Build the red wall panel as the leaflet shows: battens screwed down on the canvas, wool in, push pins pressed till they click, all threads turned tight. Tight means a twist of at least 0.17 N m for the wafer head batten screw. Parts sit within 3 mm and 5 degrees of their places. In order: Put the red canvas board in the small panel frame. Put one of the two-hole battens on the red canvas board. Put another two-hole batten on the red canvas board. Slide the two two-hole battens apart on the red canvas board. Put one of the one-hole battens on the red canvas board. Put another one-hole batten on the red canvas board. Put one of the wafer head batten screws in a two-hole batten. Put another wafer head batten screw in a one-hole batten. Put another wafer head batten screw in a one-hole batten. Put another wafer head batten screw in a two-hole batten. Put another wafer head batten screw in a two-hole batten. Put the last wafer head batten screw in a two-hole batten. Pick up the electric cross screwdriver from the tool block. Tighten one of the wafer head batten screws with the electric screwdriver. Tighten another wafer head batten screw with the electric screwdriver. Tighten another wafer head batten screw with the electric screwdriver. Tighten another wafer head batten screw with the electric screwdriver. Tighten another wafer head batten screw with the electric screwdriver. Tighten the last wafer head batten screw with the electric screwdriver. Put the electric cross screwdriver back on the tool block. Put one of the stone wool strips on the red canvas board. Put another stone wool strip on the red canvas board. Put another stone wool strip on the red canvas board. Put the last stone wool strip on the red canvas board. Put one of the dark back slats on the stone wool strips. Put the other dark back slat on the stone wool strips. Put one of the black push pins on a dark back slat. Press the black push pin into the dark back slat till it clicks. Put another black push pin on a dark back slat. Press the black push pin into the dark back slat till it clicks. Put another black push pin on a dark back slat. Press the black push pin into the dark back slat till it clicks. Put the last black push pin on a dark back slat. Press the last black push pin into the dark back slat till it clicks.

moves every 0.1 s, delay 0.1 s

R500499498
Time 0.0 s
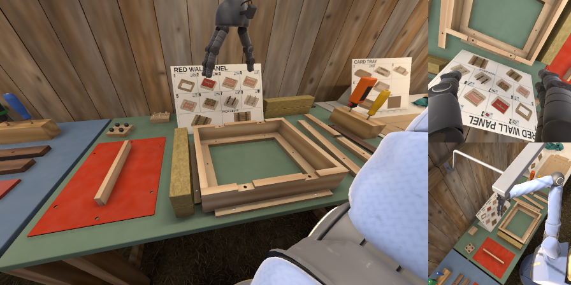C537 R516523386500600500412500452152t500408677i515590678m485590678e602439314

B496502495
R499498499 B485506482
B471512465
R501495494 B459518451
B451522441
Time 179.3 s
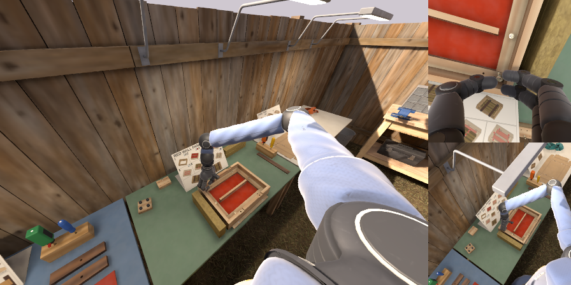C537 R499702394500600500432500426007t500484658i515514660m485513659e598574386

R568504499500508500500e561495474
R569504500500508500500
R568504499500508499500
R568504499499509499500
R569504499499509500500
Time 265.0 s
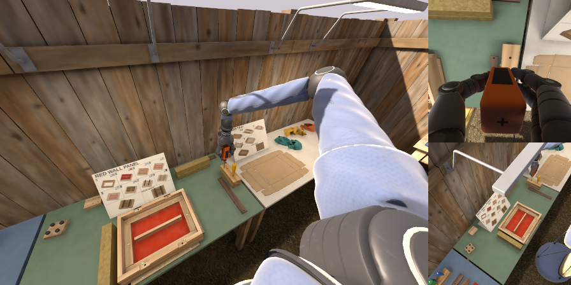C537 R523670439499600499587501549036t500472676i515530678m485531677e604536383

R510507512
R504508504501501499500
R500505500
R499501498
hold
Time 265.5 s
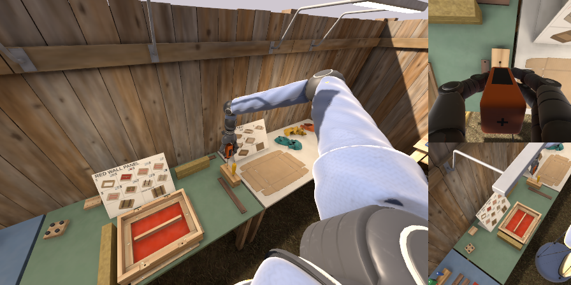C537 R526674443500600499588500548036t500472676i515530678m485531677e604538383

hold
hold
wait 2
R499497498
hold
hold
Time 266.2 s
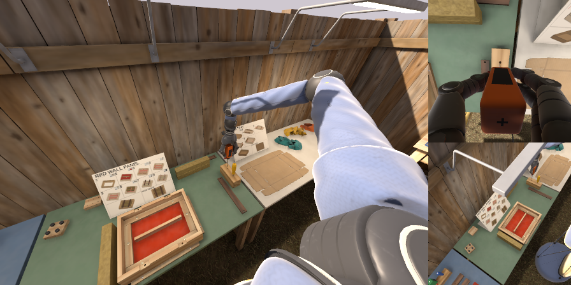C537 R526674443500600500588500548036t500472676i515530678m485531677e604538383

R499497499
hold
hold
R500497498
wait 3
R500502498501499499500e495500503
R500507497
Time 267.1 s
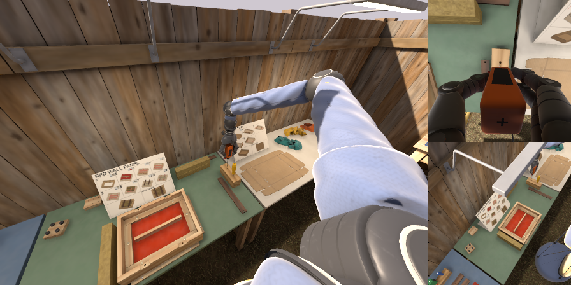C537 R526674443500600500588500548036t500472676i515530678m485531677e603538384

R500509497
R500509498501500500500
R500506499
R500508498
R500513498
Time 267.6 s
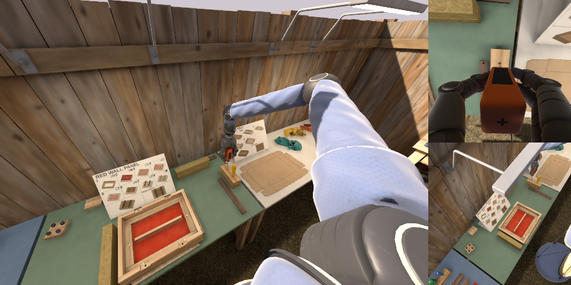C537 R526681443501600501587499549036t500472676i515530678m485531677e602542384

R499518498
R499520499
R500521499e493518504
R500517498e497522502
R500512497
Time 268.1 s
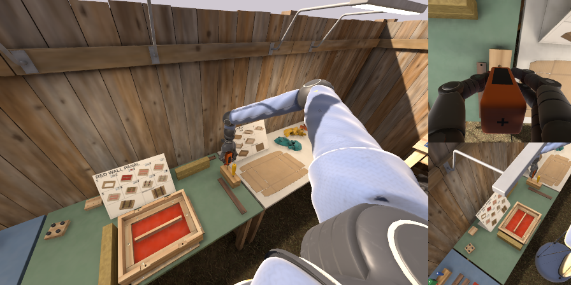C537 R526693443501600501587499549036t500472676i515530678m485531678e600550386

R500507498
R499502499
R499501499
hold
hold
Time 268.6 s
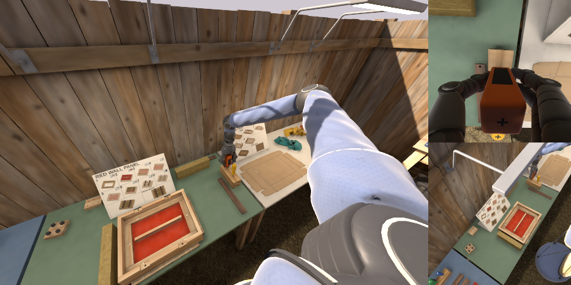C537 R526696443501600501587499549036t500472676i515530678m485531678e600552386

hold
R500498498t500514495i500489497m500489497
Rt500500501i500499500m500499500
Rt500499500i500501500m500501500
Rt500498500i500503500m500503500
Rt500497499i500504500m500504500
Rt500491500i500508500m500508500
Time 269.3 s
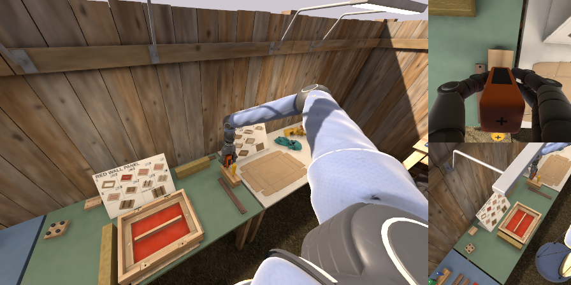C537 R526696443501600501587499549041t500469676i515533678m485533678e600552386

Rt500489500i500508500m500508500
Ri500505500m500505500
hold
Ri500501500
hold
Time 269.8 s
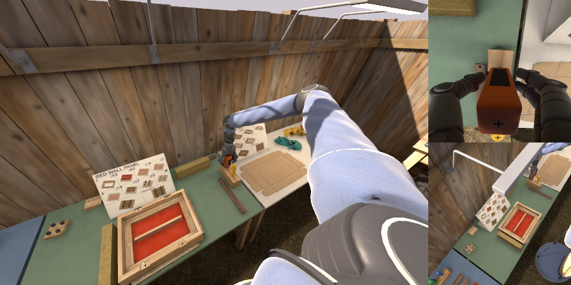C537 R526696443501600501587499549060t500458676i515540678m485540678e600552386

hold
R499488499
R499478499
R499469498
R500465497
R500463499
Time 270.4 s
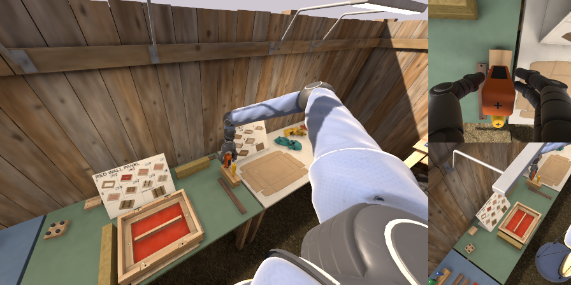C537 R526687443501600502587499549060t500458676i515541678m485540678e603547384

R500463498
R499462499
R496464499499502499500
R481473501499513500500
R463485504500524500500
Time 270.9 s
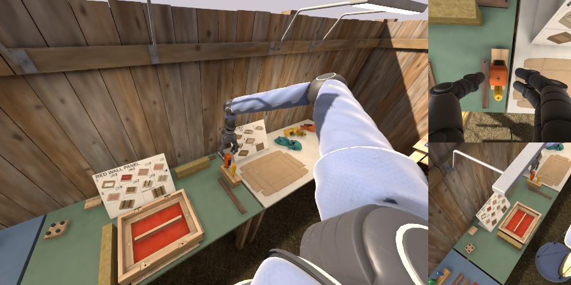C537 R525668443501600501589499546060t500458676i515541678m485541678e605540383

R451494507500531500500
R446497508500534500500e451507518
R447499507500535500500
R447498507500535501500
R448498506500535501500
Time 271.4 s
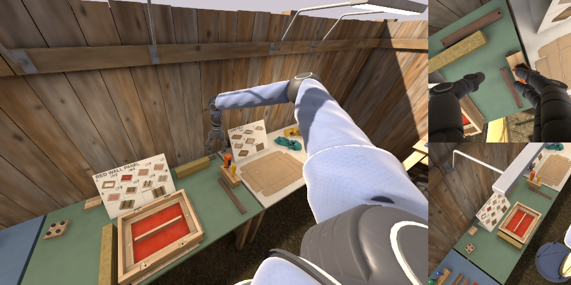C537 R497667447501600500599499483060t500458676i515541678m485541678e582544391

R447498506501536500500
R447501507501535500500e448507508
R448505507501534501500e446503506
R450515507501533501500e447514505
R457528506501529500500
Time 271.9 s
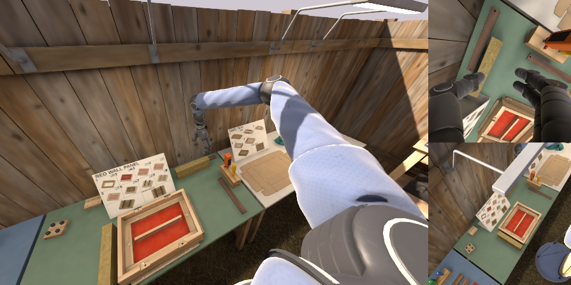C537 R470670452500600500569500427060t500458676i515541678m485541678e556548395

R471540503501520500500
R485542501501510501500
R496534500501504501500
R500525499
R501515498
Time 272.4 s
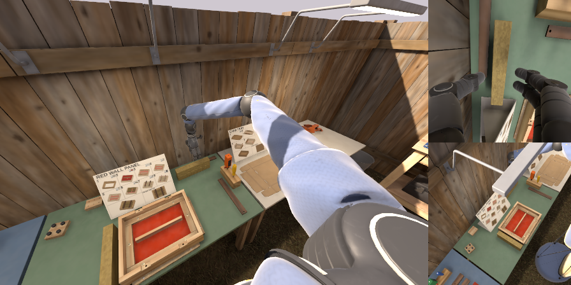C537 R462689453500600500553499415060t500458676i515541678m485541678e544563395

R499508497
R499503498
hold
hold
hold
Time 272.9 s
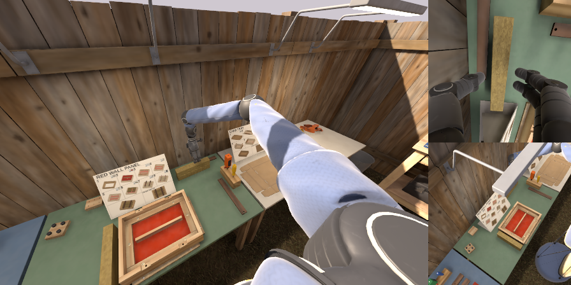C537 R461693453500600500553500415060t500458676i515541678m485541678e544564395

hold
hold
R500498498
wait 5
R496503495t500498500i500502500m500502500
R492508493500501500500
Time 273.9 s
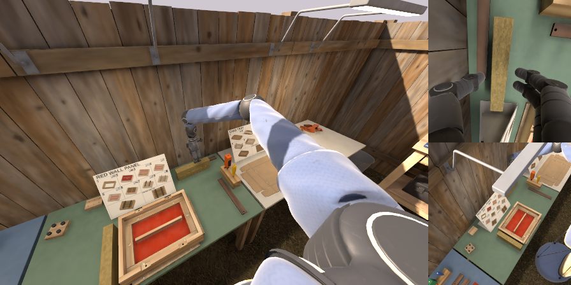C537 R460694452500600500553500415062t500457676i515542678m485541678e544565395

R490517492
R491524494
R496527496
R499524498
R500517499
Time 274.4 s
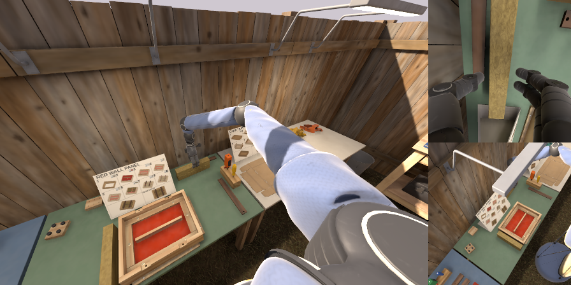C537 R458707451500600500552500415063t500456676i515542678m485542678e539572394

R500512498
R500507498
R500504498
R500501499
hold
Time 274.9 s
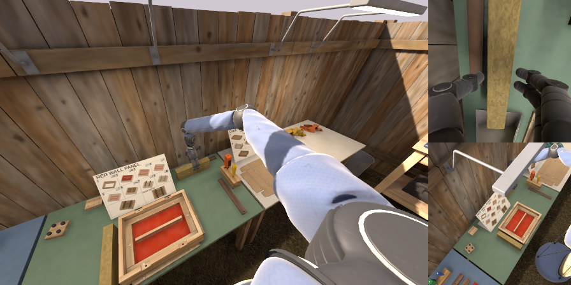C537 R458710451500600500552500415063t500456676i515542678m485542678e538575393

hold
R500499498
hold
hold
Rt500505500i500495500m500495500
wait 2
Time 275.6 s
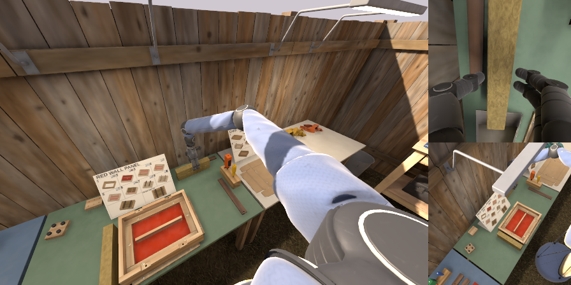C537 R458711451500600500552500415057t500460676i515539678m485539678e538576393

Rt500504500i500495500m500495500
Rt500504500i500495500m500495500
Rt500504500i500495500m500495500
Rt500504500i500495500m500495500
Rt500504500i500495500m500495500
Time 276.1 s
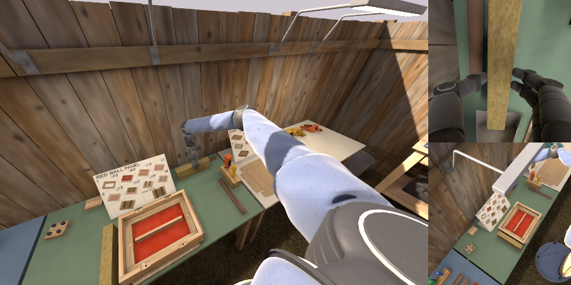C537 R458711451500600500552500415045t500465676i515533678m485532678e538576393

Rt500499500i500501500m500500501
Rt500504499i500497499m500497499
Rt500509498i500494498m500494498
Rt500512497i500491498m500491497
Rm500492498
Rt500512497i500491498m500491498
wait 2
R499489499
R500479496
R507472485
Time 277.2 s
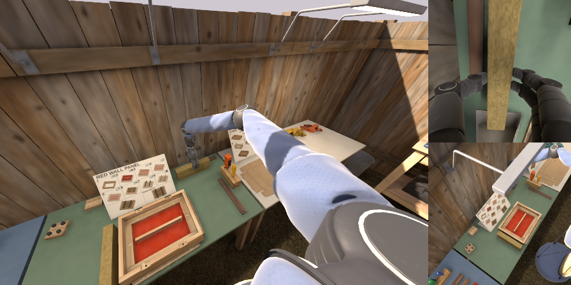C537 R458707450500600500552500415043t500466676i515532678m485531678e540573393

R515472470
R521478454500501500500e542486502
R520485441e542490500
R505491435
R487495433
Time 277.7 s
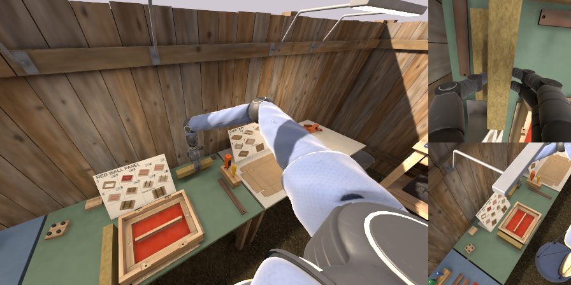C537 R466698430500600502551502414043t500466676i515532678m485531678e559566395

R472499435498501499500
R466500436
R464499438e473508500
R464498439499500500500e468505500
R465499438
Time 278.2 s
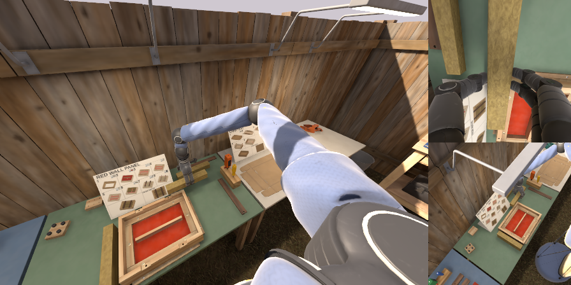C537 R452698397500600501551501414043t500466676i515532678m485531678e549569395

R466499439
R465499439499501500500
R464499439e457511494
R464499440e455507493
R466498442e450493492
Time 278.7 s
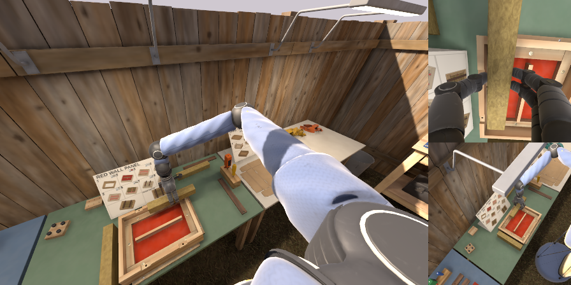C537 R433698366500600500550500413043t500466676i515532678m485531678e527574392

R471499449e455489492
R476499458e465496492
R484506470
R491511482
R496511493
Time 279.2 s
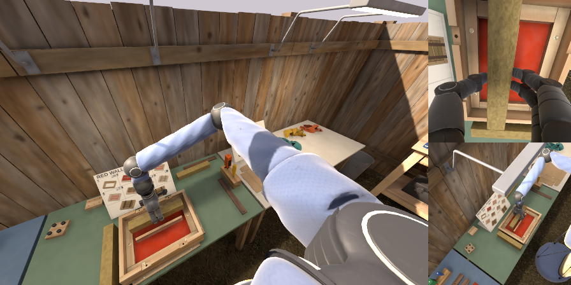C537 R422699344500600500550500413043t500466676i515532678m485531678e510573389

R498508497
R499503499500501501500
hold
R500498498500500500500
hold
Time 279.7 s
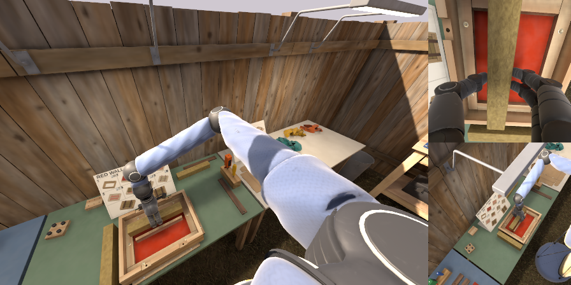C537 R421703343499600500549500413043t500466676i515532678m485531678e510575388

hold
hold
hold
hold
hold
R499499499
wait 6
R500505499
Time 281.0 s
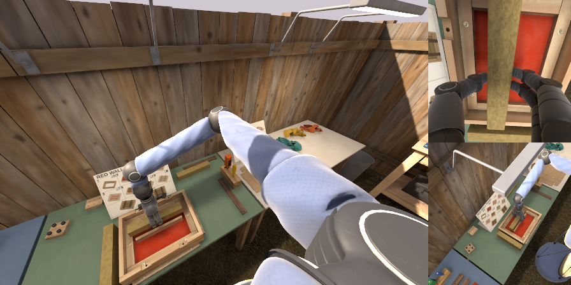C537 R421703343500600500549500413043t500466676i515532678m485531678e509575388

R499512500
R499516501501500500500
R499515501
R499512499
R500510498
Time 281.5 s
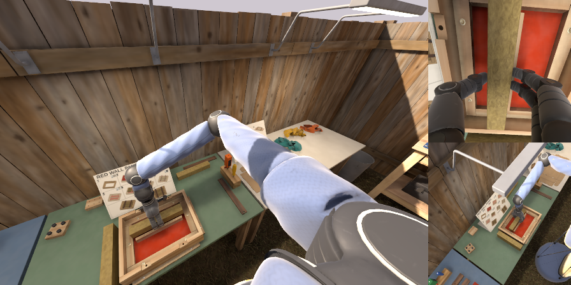C537 R421710344500600500549500413043t500466676i515532678m485531678e509580387

R500508498
R501508498
R501506498
R500504498
R500501499
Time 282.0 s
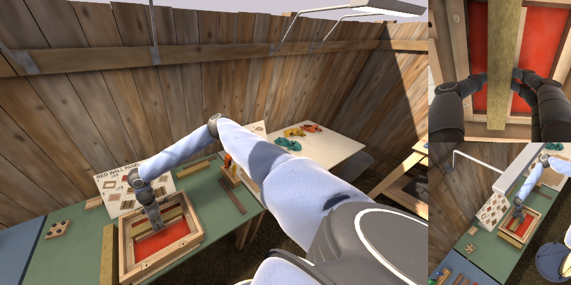C537 R421714344500600500549501413043t500466676i515532678m485531678e509583386

hold
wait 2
Rt500506499i500496499m500495499
Rt500499500i500499500m500499500
Rt500499500i500502500m500502500
Rt500498500i500503500m500503500
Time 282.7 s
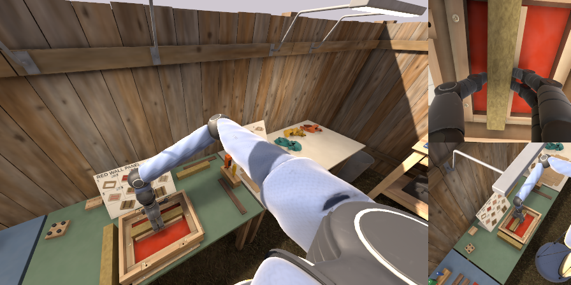C537 R421715344500600500549500413045t500464677i515532678m485531678e509583386

Rt500497500i500505500m500505500
Rt500495500i500507500m500508500
Rt500495500i500507500m500508500
Rt500497500i500507500m500507500
Ri500505501m500505501
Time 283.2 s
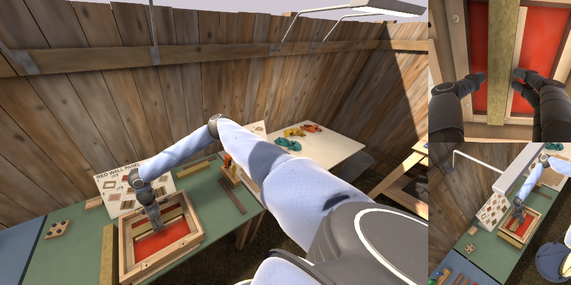C537 R421715344500600500549501413058t500459676i515539678m485539678e509583386

Ri500501501m500501501
Ri500499500m500499500
Ri500498500m500498500
Ri500498500m500498500
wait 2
R499490499
R500479500
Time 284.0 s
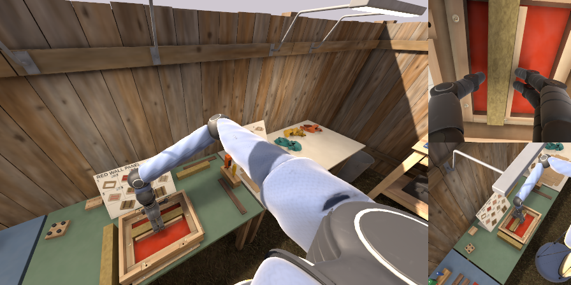C537 R421714344500600500549501413059t500459676i515540678m485540678e509583387

R502470505e507479506
R505468513e511477507
R512477533e525480510
R521491553e536487511
R525499563499499499500
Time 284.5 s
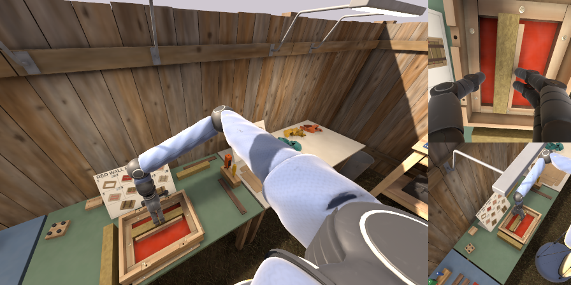C537 R426702358500600501549501413059t500459676i515540678m485540678e519572391

R525500564
R524499563
R525498563501500500500
R524498562e526491504
R525498562501499500500
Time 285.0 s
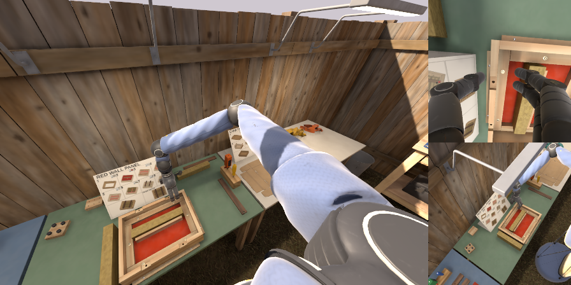C537 R437702388500600500550500414059t500459676i515540678m485540678e535568394

R524497562
R525498563
R524498563
R525498563
R524498560501499500500e501499500
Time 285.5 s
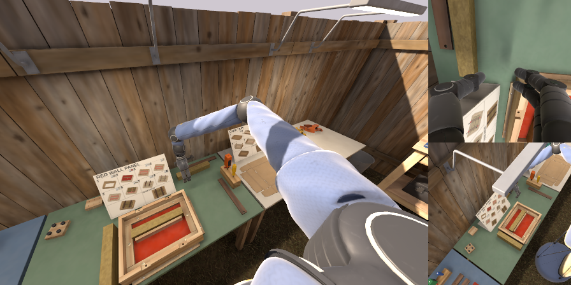C537 R450702422500600499551499414059t500459676i515540678m485540678e543566395

R522498557e496499499
R519497551
R516498542
R512501531
R508504519
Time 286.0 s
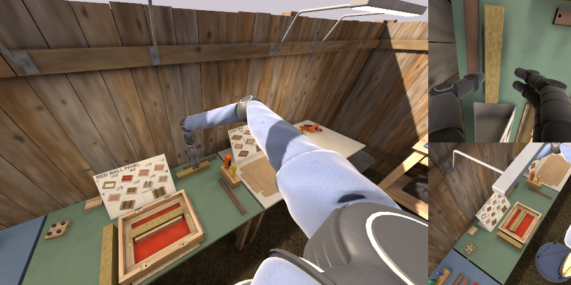C537 R460702450500600499552499414059t500459676i515540678m485540678e541566394

R504506508
R501505501
hold
R499500498
hold
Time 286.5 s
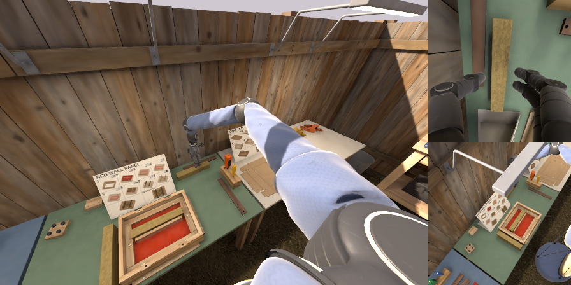C537 R462705453500600500552500414059t500459676i515540678m485540678e540568394

hold
hold
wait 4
R495502496t500497500i500503500m500502500
R491507493
R489517491t500498500i500502500m500502500
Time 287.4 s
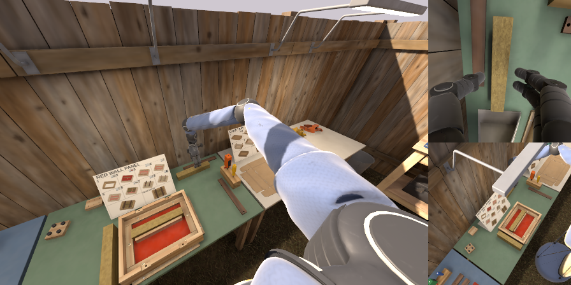C537 R460707452500600500552500414062t500457676i515542678m485541678e538569394

R491524493
R495527496m500501500
R498523498
R500517499
R500512498
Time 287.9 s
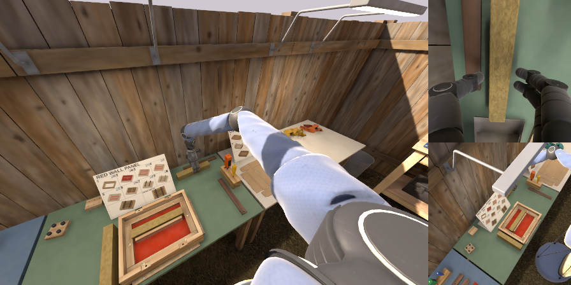C537 R458720451500600500552499414063t500456676i515542678m485542678e533578392

R500508498
R499504498
R499501499
hold
hold
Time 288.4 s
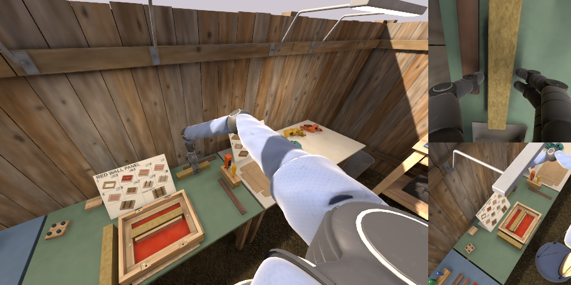C537 R458723451500600500552500414063t500456676i515542678m485542678e532580392

hold
hold
R500498498
hold
R500498498
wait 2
Rt500505500i500495500m500495500
hold
Rt500505500i500495500m500495500
Rt500505500i500495500m500495500
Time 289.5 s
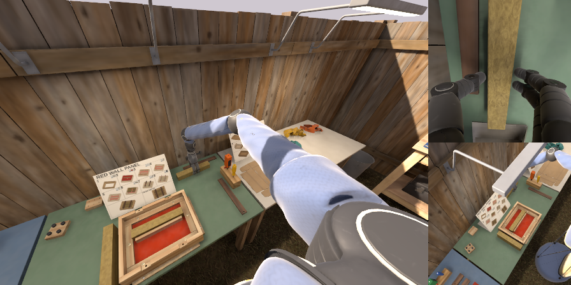C537 R458723451500600500552500414055t500461676i515538678m485538678e532580392

Rt500505500i500495500m500495500
Rt500505500i500495500m500495500
Rt500505500i500495500m500495500
Rt500500501i500495500m500495500
Rt500503499i500498499m500498499
Rt500508497i500495498m500495498
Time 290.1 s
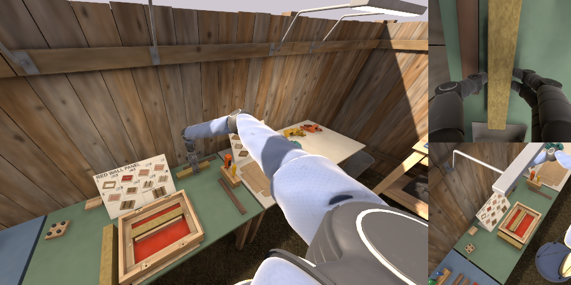C537 R458723451500600500552500414045t500465677i515532679m485532679e532580392

Rt500513496i500492497m500492497
Ri500491498m500491498
hold
hold
R500488498
R501478497
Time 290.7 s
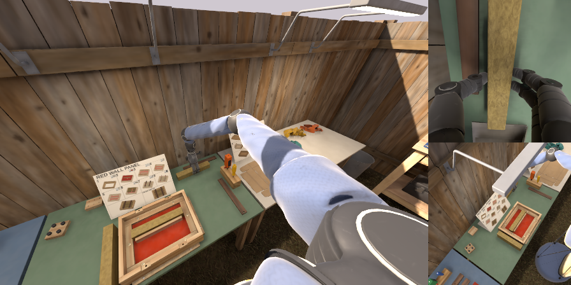C537 R458722450500600500552500414043t500467676i515532678m485532678e533579392

R505468489
R512462477e530473505
R519460462e542470505
R520462451
R509469442499500500500
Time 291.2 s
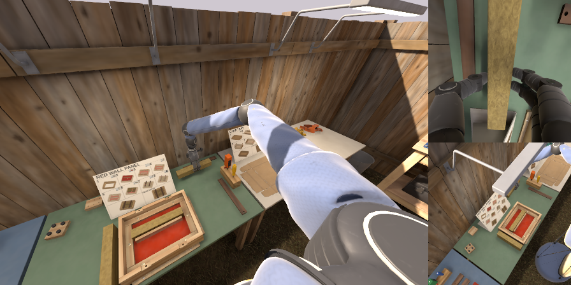C537 R465704437500600501552501414043t500467676i515532678m485532678e552565395

R493476439499501500500
R476487438
R464495441e478503500
R458499443e468504500
R458499443e465507499
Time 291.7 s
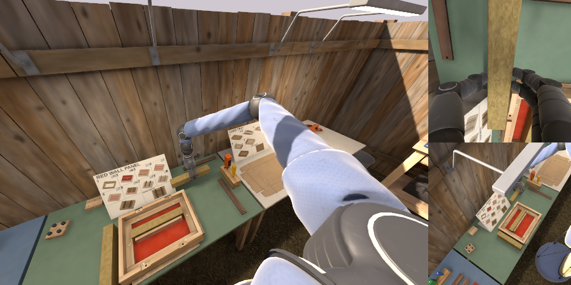C537 R455698409499600501551501414043t500467676i515532678m485532678e549563395

R459499443499501500500e464511498
R458497443e461508497
R458499442e458508496
R459498445
R460498446
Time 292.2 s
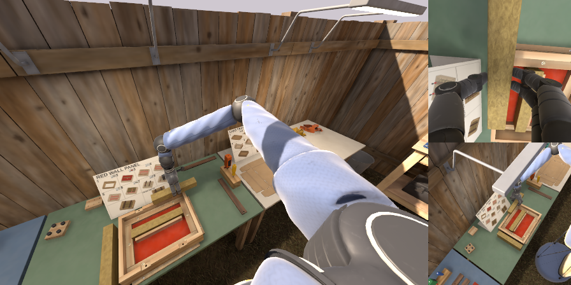C537 R433696380499600501550501413043t500467676i515532678m485532678e528565393

R461499448499501500500
R466499454
R473500462
R481506474e476507492
R488511484
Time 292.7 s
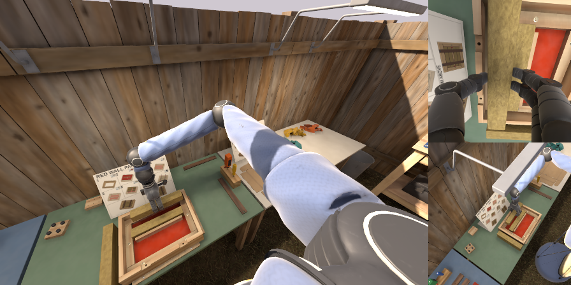C537 R417697357500600500549500413043t500467676i515532678m485532678e510570389

R495511493
R499508496
R500502499
R500500499
hold
